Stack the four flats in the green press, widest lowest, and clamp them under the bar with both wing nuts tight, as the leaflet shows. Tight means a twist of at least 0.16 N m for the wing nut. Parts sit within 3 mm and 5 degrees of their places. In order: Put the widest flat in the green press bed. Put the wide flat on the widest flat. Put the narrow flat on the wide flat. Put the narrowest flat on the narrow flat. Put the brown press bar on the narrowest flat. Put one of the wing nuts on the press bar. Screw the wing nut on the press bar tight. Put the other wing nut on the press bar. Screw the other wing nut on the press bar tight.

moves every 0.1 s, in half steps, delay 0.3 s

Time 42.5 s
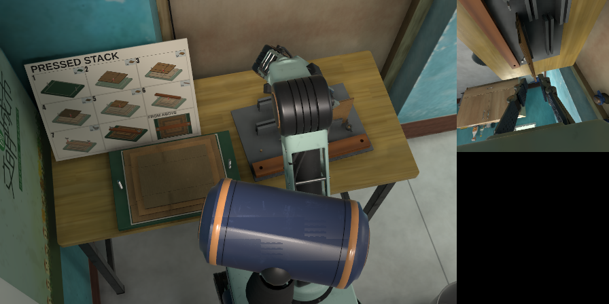C563 R564807449561577518471500596030e528693372

R500526500
R500512500
hold
hold
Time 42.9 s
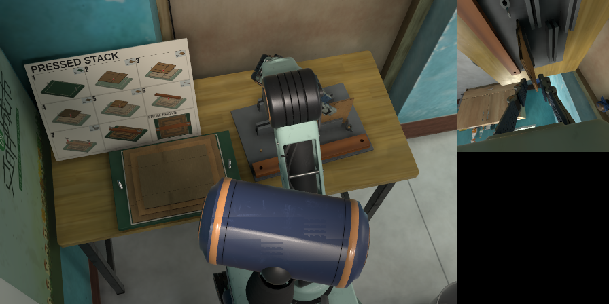C563 R563815449562577518471500596030e524697377

R500500500500498500470
hold
R500500500500500500500
hold
hold
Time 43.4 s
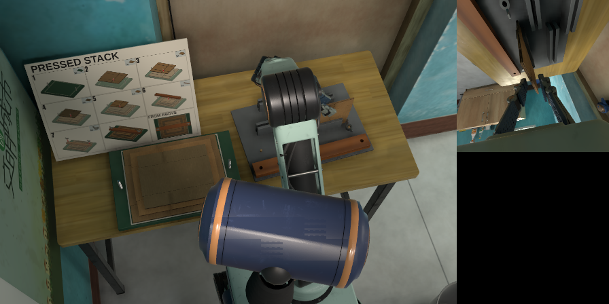C563 R563816449561577519471500596030e524697378

hold
R500496500
R500478500
R500452498502500500500
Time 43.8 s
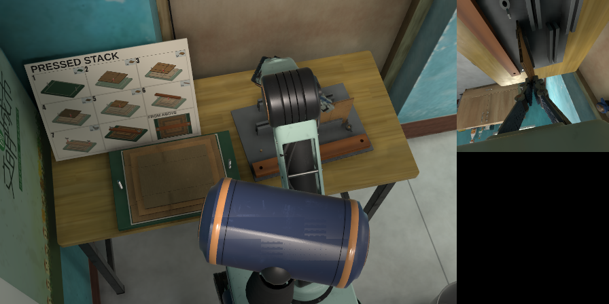C563 R563816449561577519471500596005e524697378

R502422489509500503500
R498406480515500505500
R464422472513502504500
R423454467
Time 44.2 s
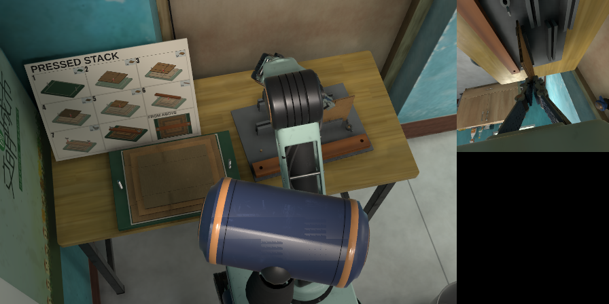C563 R563811449561577519471500596004e525695375

R393484472495500497500
R384502474491500497500
R381510472491502497500
R380508467
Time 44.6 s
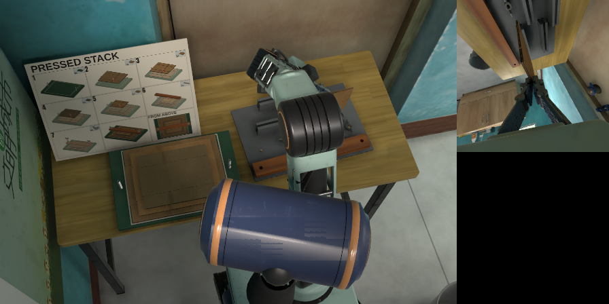C563 R556795444559576525471491595004e529687359

R382504462502502500500
R385502458507504503500
R386502453509504503500
R386498453511504504500
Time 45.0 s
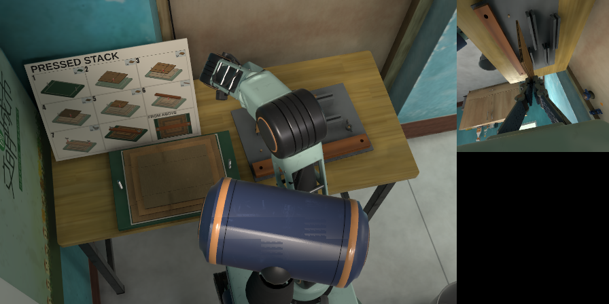C563 R531796437561576522471496596004e522689361

R386498451513504504500
R390498453513504504500
R390500451515504505500
R393504448519504505500
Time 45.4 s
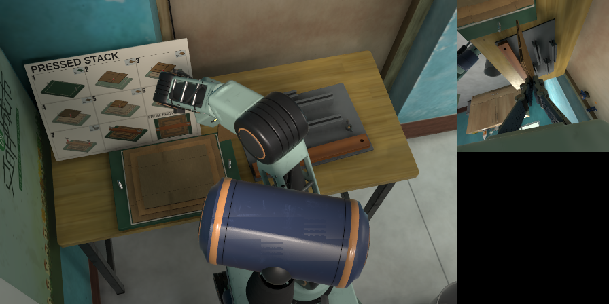C563 R506796427560576526474489596004e514691359

R396512443528502507500
R400522439536502510500
R422536439547502512500
R447548440553502513500
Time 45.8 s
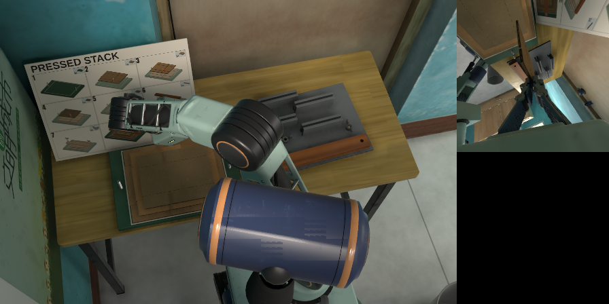C563 R482796417559574533477476594004e504694357

R472558446557500514500
R488564453559500514500
R497566460555500514500
R498566468549500514500
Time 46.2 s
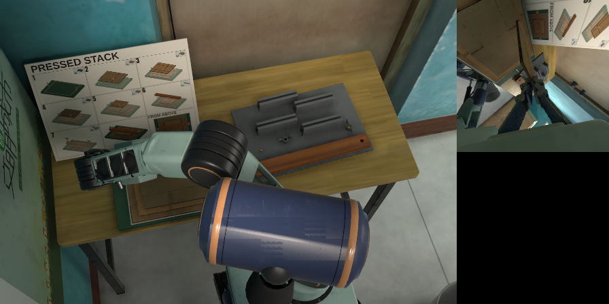C563 R465803404554564555482445581004e490700350

R502568477543500511500e423584447
R501566486534500508500
R500554490525500506500
R501534496515500505500
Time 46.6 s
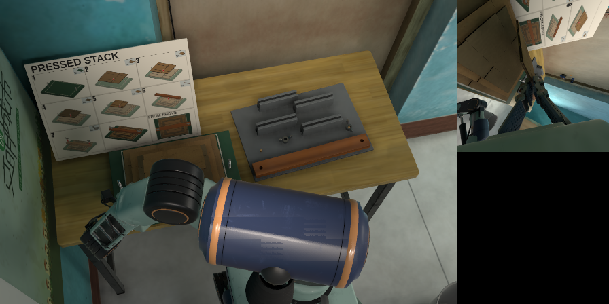C563 R463817395549540577488415552004e473713338

R502518500
R500506500
hold
hold
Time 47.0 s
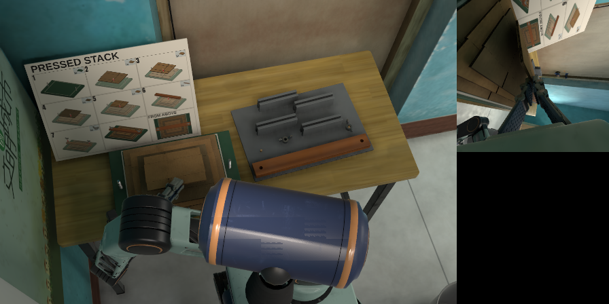C563 R463829392547526584492406533004e462729331

hold
R500506498
R500512498
R498510498
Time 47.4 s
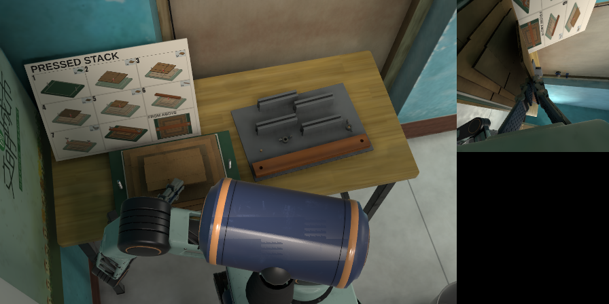C563 R463829392547526584493406533004e461729331

hold
hold
hold
R500500500500500498524
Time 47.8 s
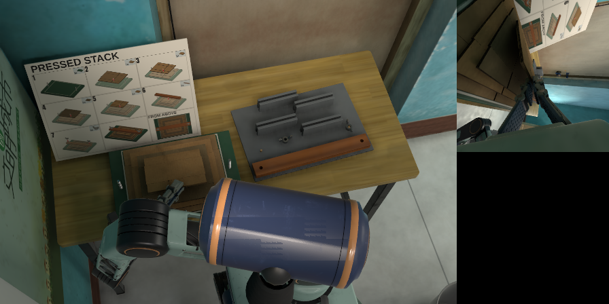C563 R463831392547526584493406533004e461731330

hold
hold
hold
hold
hold
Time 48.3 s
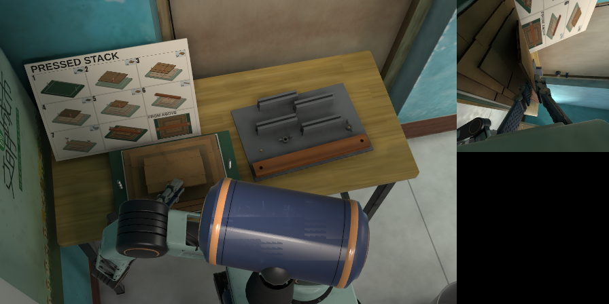C563 R463831392548525584493406532012e460731330

R500500500494498499500
R500502502481498497500
R500502502473500495500
R500502498466502494500
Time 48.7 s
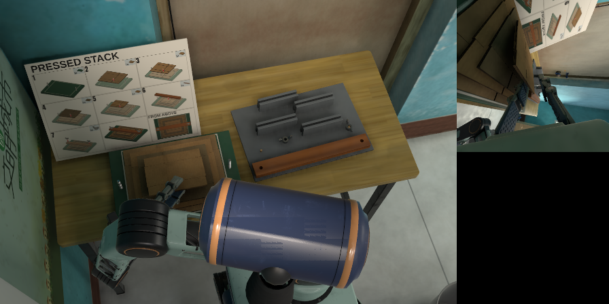C563 R463831392547526584492406533030e460731330

R502502489466502494500
R505500481468500493500
R506490477470500493500
R504472479470500493500
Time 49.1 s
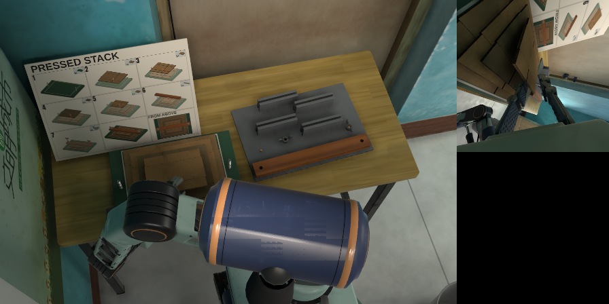C563 R463831392549541577489415552030e465724336

R520454496464500492500
R548440520457500489500
R577444543455500486500
R598466558457498485500
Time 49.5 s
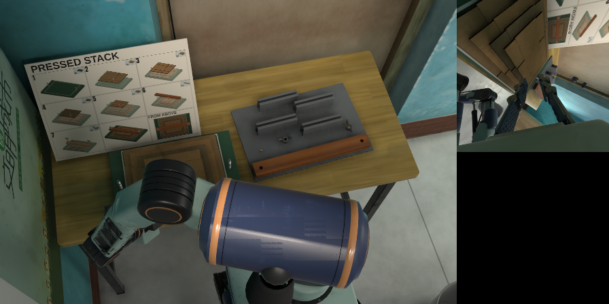C563 R464827387551555566484430570030e472715341

R611482562461498487500
R616492557466498490500
R617496550470498489500
R620500546474498490500
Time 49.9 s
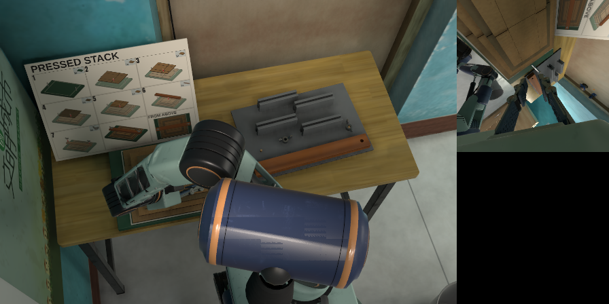C563 R479818395555568549478455586030e491700352

R619504540478498492500
R622508537481498493500
R620510537482498493500
R620508537482498493500
